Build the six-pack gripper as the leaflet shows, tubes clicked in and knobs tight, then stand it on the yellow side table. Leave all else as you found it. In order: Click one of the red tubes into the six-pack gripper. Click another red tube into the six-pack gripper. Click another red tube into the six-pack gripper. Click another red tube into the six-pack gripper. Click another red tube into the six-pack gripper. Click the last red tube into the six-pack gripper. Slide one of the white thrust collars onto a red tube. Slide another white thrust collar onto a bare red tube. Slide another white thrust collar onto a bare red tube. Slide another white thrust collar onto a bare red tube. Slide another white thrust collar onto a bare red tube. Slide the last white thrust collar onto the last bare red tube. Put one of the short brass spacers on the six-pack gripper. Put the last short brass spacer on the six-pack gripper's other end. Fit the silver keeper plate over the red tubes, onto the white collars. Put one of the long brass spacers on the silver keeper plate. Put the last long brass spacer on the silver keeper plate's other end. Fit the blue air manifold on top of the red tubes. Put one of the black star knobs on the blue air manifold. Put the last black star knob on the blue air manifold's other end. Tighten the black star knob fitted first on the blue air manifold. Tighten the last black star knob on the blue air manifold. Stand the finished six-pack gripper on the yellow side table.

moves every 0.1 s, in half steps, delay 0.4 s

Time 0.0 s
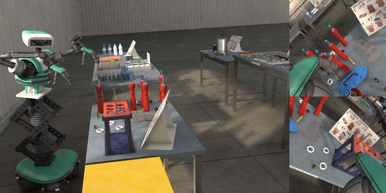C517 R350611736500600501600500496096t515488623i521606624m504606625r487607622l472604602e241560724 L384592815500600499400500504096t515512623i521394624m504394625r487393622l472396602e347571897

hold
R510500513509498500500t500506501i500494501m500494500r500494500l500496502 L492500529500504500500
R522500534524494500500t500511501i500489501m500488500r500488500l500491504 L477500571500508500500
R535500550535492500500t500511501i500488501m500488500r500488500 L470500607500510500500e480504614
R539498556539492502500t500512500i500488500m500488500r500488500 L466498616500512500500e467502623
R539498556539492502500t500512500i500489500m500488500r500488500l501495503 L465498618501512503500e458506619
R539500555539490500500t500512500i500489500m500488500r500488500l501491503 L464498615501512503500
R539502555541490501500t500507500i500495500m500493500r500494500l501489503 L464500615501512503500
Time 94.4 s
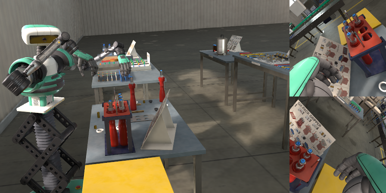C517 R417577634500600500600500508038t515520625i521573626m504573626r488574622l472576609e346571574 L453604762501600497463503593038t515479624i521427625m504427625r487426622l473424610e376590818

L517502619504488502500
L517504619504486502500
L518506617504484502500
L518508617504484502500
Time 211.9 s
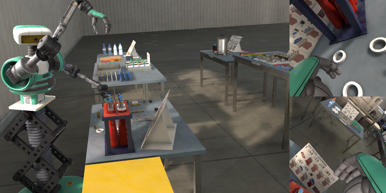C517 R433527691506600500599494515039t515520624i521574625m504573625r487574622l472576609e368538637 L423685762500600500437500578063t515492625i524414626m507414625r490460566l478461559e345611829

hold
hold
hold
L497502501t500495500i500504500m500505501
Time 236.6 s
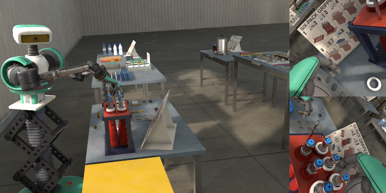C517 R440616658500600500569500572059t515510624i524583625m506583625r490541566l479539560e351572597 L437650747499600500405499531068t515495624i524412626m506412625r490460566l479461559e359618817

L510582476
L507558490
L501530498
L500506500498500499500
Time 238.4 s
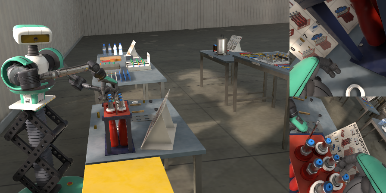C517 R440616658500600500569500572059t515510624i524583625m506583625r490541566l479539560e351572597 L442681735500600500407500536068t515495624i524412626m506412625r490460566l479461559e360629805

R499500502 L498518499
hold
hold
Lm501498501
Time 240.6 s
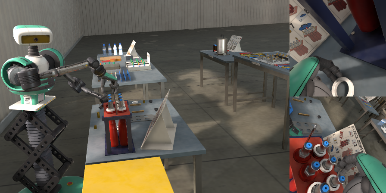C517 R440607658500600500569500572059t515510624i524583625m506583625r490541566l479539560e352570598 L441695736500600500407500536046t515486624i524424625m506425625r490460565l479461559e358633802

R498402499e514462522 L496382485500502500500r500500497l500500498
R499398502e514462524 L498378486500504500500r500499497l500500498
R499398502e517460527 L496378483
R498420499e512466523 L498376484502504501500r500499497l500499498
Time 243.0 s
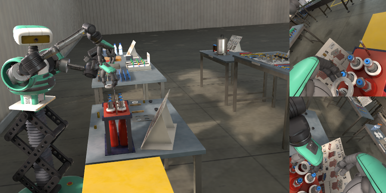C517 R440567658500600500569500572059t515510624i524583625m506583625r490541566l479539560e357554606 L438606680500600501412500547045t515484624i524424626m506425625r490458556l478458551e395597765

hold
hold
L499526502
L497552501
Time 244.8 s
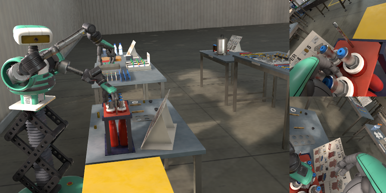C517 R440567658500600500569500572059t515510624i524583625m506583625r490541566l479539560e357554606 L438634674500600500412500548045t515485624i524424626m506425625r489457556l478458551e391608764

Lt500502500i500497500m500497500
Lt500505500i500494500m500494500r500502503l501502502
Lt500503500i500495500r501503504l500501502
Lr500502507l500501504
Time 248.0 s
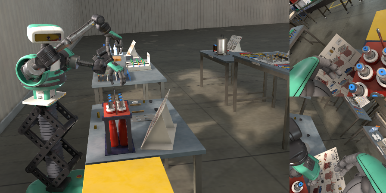C517 R450556678500600500571499570059t515510624i524583625m506583625r490541566l479539560e368550633 L448606695500600500413500550059t515490624i524416626m506417625r490460566l479461560e409594782

hold
L503506543500494500500t500504500i500495500m500495500
L508514591500488500500e504506585
L512518621500484500500t500504500e500506609
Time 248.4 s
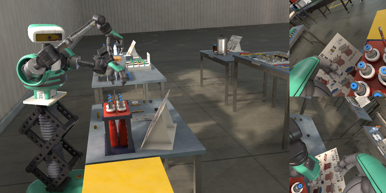C517 R451557681500600500571500570059t515510624i524583625m506583625r490541566l479539560e368550634 L449606696500600500413500550059t515490624i524416626m506417625r490460566l479461560e409594783

L510516620500484500500e491508605
L508516615499484502500
L507516612501484503500
L509516613502484501500
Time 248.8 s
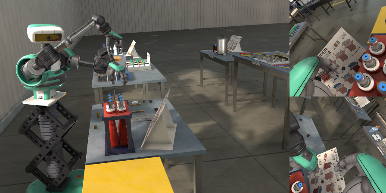C517 R451557680500600500571500570059t515510624i524583625m506583625r490541566l479539560e368550634 L450608710501600500410501544067t515494624i524412626m506412625r490460566l479461560e409596796

L510518616502484501500
L509518618499484502500
L508516615499484502500
L509516613500484500500e449494585
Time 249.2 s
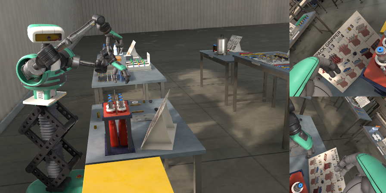C517 R450556680500600500571500570059t515510624i524583625m506583625r490541566l479539560e368550634 L452611732500600500406500534068t515494624i524412626m506412625r490460566l479461560e404599814

L509518613502484501500e446496579
L509520613502486501500e442494573
L509524613502486501500e437494568
L509528613500484500500e433484567
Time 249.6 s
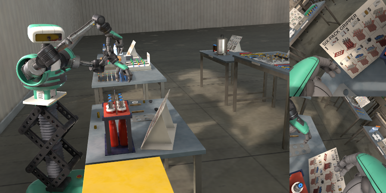C517 R451556680500600500571500570059t515510624i524583625m506583625r490541566l479539560e368550634 L454615755500600499403501523068t515494624i524412626m506412625r490460566l479461560e395600832

L509532613500482500500e433476562
L508536611500484500500
L509538609500484500500
L508544606500484500500
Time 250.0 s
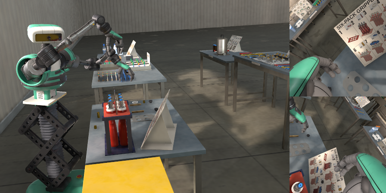C517 R450556680500600500571500570059t515510624i524583625m506583625r490541566l479539560e368550634 L455619775500600500401500515068t515494624i524412626m506412625r490460566l479461560e386600843

L509548604500484500500
L508552602500484500500
L508554602500482500500
L508556602500482500500
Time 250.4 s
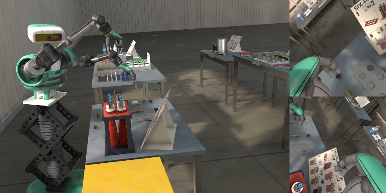C517 R450556680500600500571500570059t515510624i524583625m506583625r490541566l479539560e368550634 L457627800500600500400501502068t515494624i524412626m506412625r490460566l479461560e369592857

L506558601500484500500
L506556601500484500500
L508556602500484500500
L508556600502484501500
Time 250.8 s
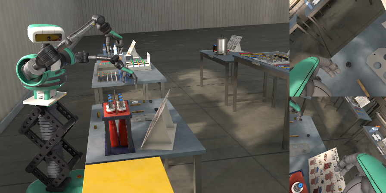C517 R450556680500600500571500570059t515510624i524583625m506583625r490541566l479539560e368550634 L459637818500600500400500492068t515494624i524412626m506412625r490460566l479461560e362586861

L508556600503484499500
L507556599501484498500
L506558601501484498500
L508556600500484500500
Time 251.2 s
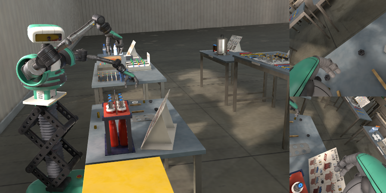C517 R450556680500600500571500570059t515510624i524583625m506583625r490541566l479539560e368550634 L460648838500600499402500481068t515494624i524412626m506412625r490460566l479461560e358582862

L508558600500484500500
L509558598500484500500
L507560593503486499500
L507564569503490499500
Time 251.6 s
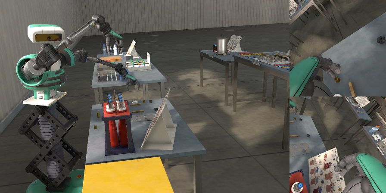C517 R450556680500600500571500570059t515510624i524583625m506583625r490541566l479539560e368550634 L462661860500600500405500470068t515494624i524412626m506412625r490460566l479461560e359585862

L504564541503494499500
L502544516
hold
hold
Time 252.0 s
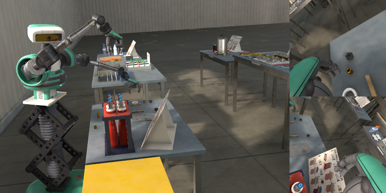C517 R450556680500600500571500570059t515510624i524583625m506583625r490541566l479539560e368550634 L463671877500600500408500461068t515494624i524412626m506412625r490460566l479461560e361592860

hold
hold
L498532505500498500500
L497564512e520532480
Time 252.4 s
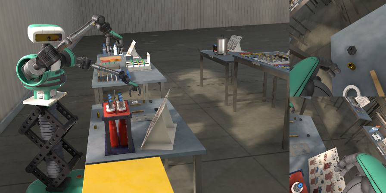C517 R451556680500600500571500570059t515510624i524583625m506583625r490541566l479539560e368550634 L464678881500600500408500460068t515494624i524412626m506412625r490460566l479461560e364598857

L495578511e523540473
L499562508
L498548504
L499532502
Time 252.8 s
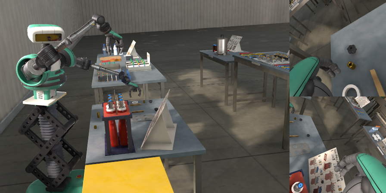C517 R450556680500600500571500570059t515510624i524583625m506583625r490541566l479539560e368550634 L463685882500600500409500459068t515494624i524412626m506412625r490460566l479461560e366602855

L500516500
hold
hold
hold
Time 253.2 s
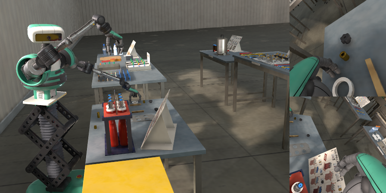C517 R450556680500600500571500570059t515510624i524583625m506583625r490541566l479539560e368550634 L463695883500600500409500459068t515494624i524412626m506412625r490460566l479461560e369608851

L498504499t500496500i500502500m500502501
L497502501t500494500i500504500m500505501
hold
L498502499t500495500i500504500m500505500
Lt500496500i500505500m500505500
Lt500496500m500505500
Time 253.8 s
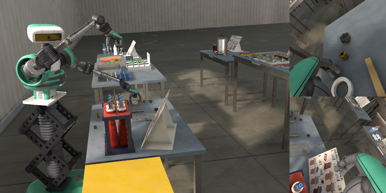C517 R450556680500600500571500570059t515510624i524583625m506583625r490541566l479539560e368550634 L463695883501600500409501459066t515493624i524412626m506413625r490460566l479461560e369608851

L498502499t500496500i500505500m500505500
Lt500496500i500505500m500505500
Lt500496500i500505500m500505500
Lt500496500i500506500m500505500
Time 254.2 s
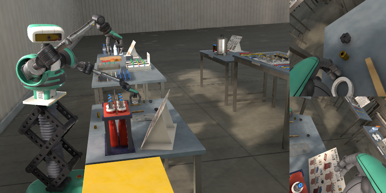C517 R450556680500600500571500570059t515510624i524583625m506583625r490541566l479539560e368550634 L463695883501600501409501459055t515488624i524418626m506417625r490460566l479461560e369608851

L498500499t500501500i500501500m500505500
L498496499t500499500m500501500
L498486499t501492499i499504499m500502499r500500499l500500499
L500470496t501484498i499507499m500504499r500500497l501500497
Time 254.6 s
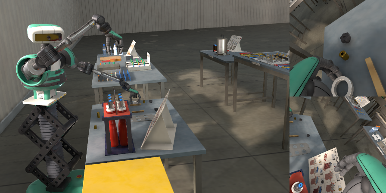C517 R450556680500600500571500570059t515510624i524583625m506583625r490541566l479539560e368550634 L463695883500600500409501459047t515485624i524423626m506423625r490460566l479461560e369608851

L496446474500504500500t501481497i499509498m500507498
L490428448500508500500r500500497
L486422422499512502500t501482497i499511498m500509498r500500497l501500497
L484426408497512501500
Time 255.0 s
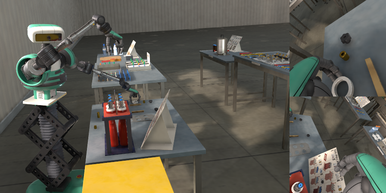C517 R451556680500600500571500570059t515510624i524583625m506583625r490541566l479539560e368550634 L463692883500600500409500459046t515484624i524424625m506424625r490460565l479461559e368606852

L485430400497514501500r500500497
L485430400497514501500i499510499r500499497l500500498
L485430400499514502500
L484430401499514502500
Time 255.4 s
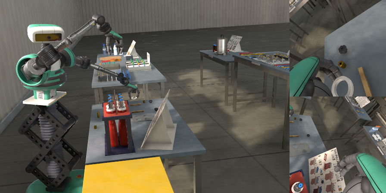C517 R450556680500600500571500570059t515510624i524583625m506583625r490541566l479539560e368550634 L461678869500600501406501465044t515484624i524424625m506425625r490460561l479461555e361594859

L485430400499514502500r500499498l500499498
L485428400497514501500
L485428400497514501500
L487428400499516502500r500499499l500499499
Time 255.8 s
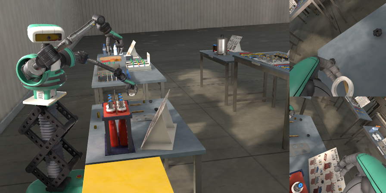C517 R450556680500600500571500570059t515510624i524583625m506583625r490541566l479539560e368550634 L458665850500600501403501474044t515484624i524424626m507425625r490459559l479461553e358584862

L487430400500516500500
L488430399500514500500
L485430400499514502500t502482497r499499499l500499500
L487430400499514502500
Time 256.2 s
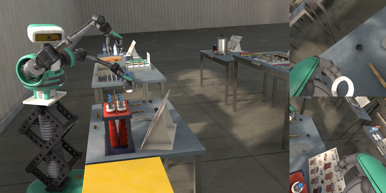C517 R450556680500600500571500570059t515510624i524583625m506583625r490541566l479539560e368550634 L455652832500600500402500482044t515484624i524424626m507425625r490459557l479460552e357581863

L487430400498514499500
L485430400498514499500e545544476
L484430401500514500500e558540467
L485430400501516503500e569542458
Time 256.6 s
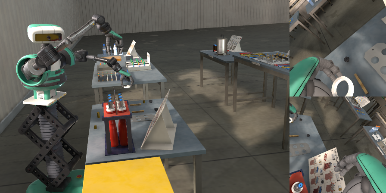C517 R450556680500600500571500570059t515510624i524583625m506583625r490541566l479539560e368550634 L452637810500600501400500493044t515484624i524424626m507425625r490457556l478459551e361585861

L487430400500516500500
L487432400500514500500
L485436400500514500500
L485440395500514500500
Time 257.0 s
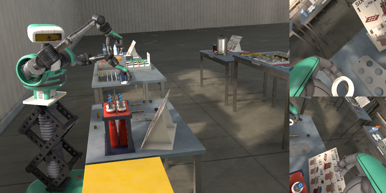C517 R450556680500600500571500570059t515510624i524583625m506583625r490541566l479539560e368550634 L450625793501600500400501501044t515484624i524424626m507425625r490457556l478458551e368592857

L484446392500514500500
L484452388500514500500
L485462386500514500500
L484470383500516500500
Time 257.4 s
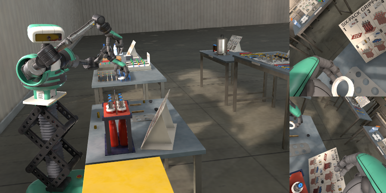C517 R450556680500600500571500570059t515510624i524583625m506583625r490541566l479539560e368550634 L447610770500600500401500512044t515484624i524424626m507425625r490457556l478458551e387599842

L482478383500516500500
L482484383498514499500e540482408
L482492383498512499500
L482498383498514499500
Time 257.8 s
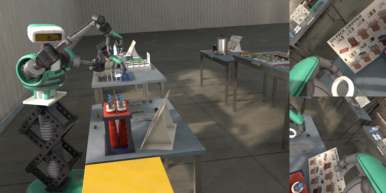C517 R450556680500600500571500570059t515510624i524583625m506583625r490541566l479539560e368550634 L444602747500600500402500522044t515484624i524424626m507425625r490457556l478458551e401598823

L481500380500514500500
L481500380500514500500e515478406
L481498380498514499500e512456418
L483504385498514499500e508442432
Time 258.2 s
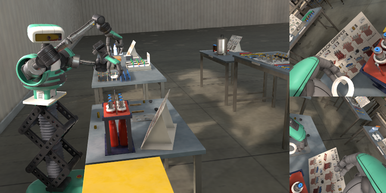C517 R450556680500600500571500570059t515510624i524583625m506583625r490541566l479539560e368550634 L440600724500600500405500531044t515484624i524424626m507425625r490457556l478458551e408595804

L488528403498514499500e501464448
L490558428498514499500
L494576460498512499500
L498576486
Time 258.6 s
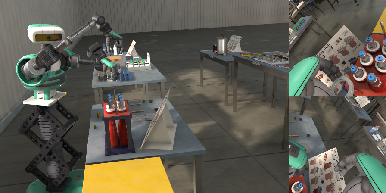C517 R451556680500600500571500570059t515510624i524583625m506583625r490541566l479539560e368550634 L437600700500600501408499540044t515484624i524424626m507425625r490457556l478458551e410587787

L502550501
L501522503
L499502502498502499500
hold
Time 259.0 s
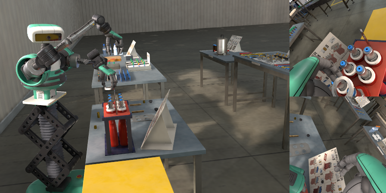C517 R450557680500600500571500570059t515510624i524583625m506583625r490541566l479539560e368550634 L435611690500600501412500547044t515484624i524424626m507425625r490457556l478458551e410588782

hold
L499526502
L501554503
L501572503
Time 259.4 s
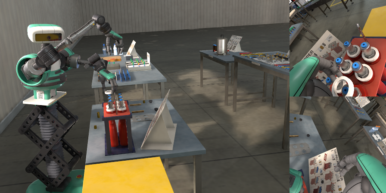C517 R450556680500600500571500570059t515510624i524583625m506583625r490541566l479539560e368550634 L435616690500600500412500548044t515484624i524424626m507425625r490457556l478458551e409592783

L500566500
L497558501t500482497e496520509
L498542499
L500524500
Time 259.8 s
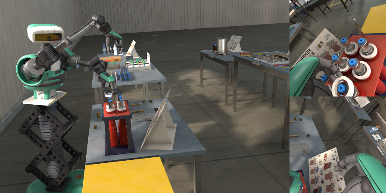C517 R450556680500600500571500570059t515510624i524583625m506583625r490541566l479539560e368550634 L436624690500600500412500548044t515484624i524424626m507425625r490457556l478458551e408597785

hold
hold
hold
Rt500506500i500495500m500494500 Lt501491499i499505499m500504499
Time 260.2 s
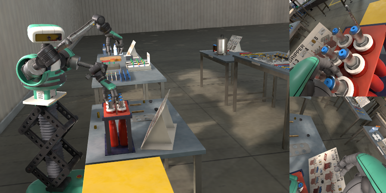C517 R450556680500600500571500570059t515510624i524583625m506583625r490541566l479539560e368550634 L435634690500600500412500548044t514484624i524424626m507425625r490457556l478458551e408600786

R500498500i500490500m500490500 Lt501500500i500501500m500501500
Ri500495500m500495500 Lt500501500i500499500m500499500
Rt500504500i500495500m501495500 L499494502t500501500i500498500m500498500
Rt500504500i500497500 L499468502t500501500i500497500m500497500
R499500502m500497500 L499436502t500502500i500497500m500497500
Rt500501500 L498406504t500505500i500494500m500494500r500500503l501502502
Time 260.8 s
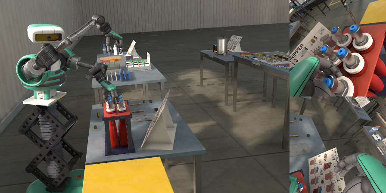C517 R451556680500600500571500570047t515515624i524577626m506577625r490541566l479539560e368550634 L436634690501600500412500548046t515486624i524424626m507425625r490457556l478458551e408600786

Rt501506499i500496499m500496499r500500499l500500499 L497396512500498500500t500503500r500501504l501503503
Rt500501500i500499500m500499500r500499500l501500500 L495398535i499497500r501503505l501502505
Rt500501500i500501500m500501500 L495408561502498501500r500502506e509460539
Rl500500501 L494416578502498501500r500500504e507464553
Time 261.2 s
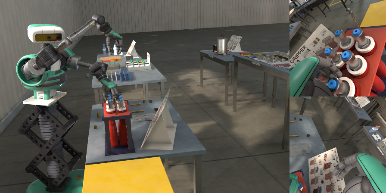C517 R451556680500600500571500570040t515518624i524573626m506573625r490541566l479539560e368550634 L436626690501600500412501548051t515487624i524421626m507421625r490457556l478458551e409596785

R496506505 L492420582499496502500r500499503l500500502e504468554
R482538521500494500500 L492428588499496502500r500500502l500500502
R467572536500488500500 L492436593
R458592545500484500500 L491452601502496501500r500500502l500500502
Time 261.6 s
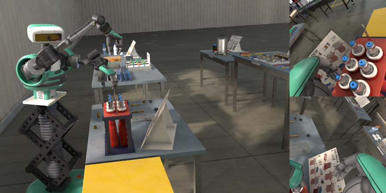C517 R451556680500600500571500570037t515520624i524573625m506573625r490540566l479539559e368549634 L435606698501600500412501547058t515490624i524416626m507417625r490460563l479461556e410588791

R455594548500484500500 L490468607r500500501e482476595
R456594550500484500500e481534474 L489484613502496501500e472480608
R455592552500484500500e484530478 L490494616e461494608
R456594550502482501500e488532482 L488502617501496503500e452510604
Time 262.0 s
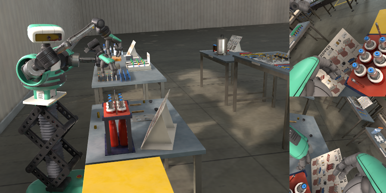C517 R446566685500600500567500574038t515520624i524573625m506574625r490540566l478539560e365556628 L433592716501600499411501545058t515490624i523417626m507417625r490460565l478461558e410585805

R457594549502482501500e492534483 L489508615
R457596549501484503500e495532491 L489514613501496503500
R457592549500484500500 L491518614
R456594550500484500500 L489520613
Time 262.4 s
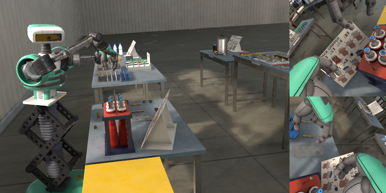C517 R437584695501600500559500581039t515520624i524573625m506574625r490540566l478539560e362562624 L431589738501600499410501543058t515490624i523417626m507417625r490459566l478461559e403583826

R454596550500484500500 L488522606501498503500
R457594549500484500500 L492512568
R457594549500484500500e511526505 L497504527500498500500
R457596547502484501500e517526512
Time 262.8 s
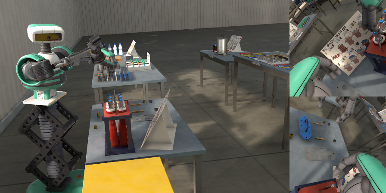C517 R429603704501600500549500587039t515520624i524573625m506574625r490540566l478539560e361569622 L429592761501600500409501541058t515490624i523417626m507417625r490459566l478461559e386584847

R457594547502484501500
R457594547500484500500
R456594550500484500500
R456594550500484500500
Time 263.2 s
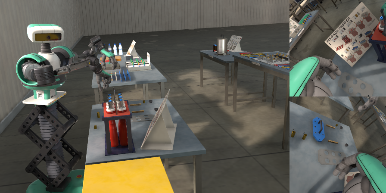C517 R419623715500600500539500592039t515520624i524573625m506574625r490540566l478539560e363575623 L427594773500600500408501540058t515490624i523417626m507417625r490459566l478461559e377583854

R456592550500484500500e529534528
R457594549501484498500
R457594547501484498500
R457596547500484500500
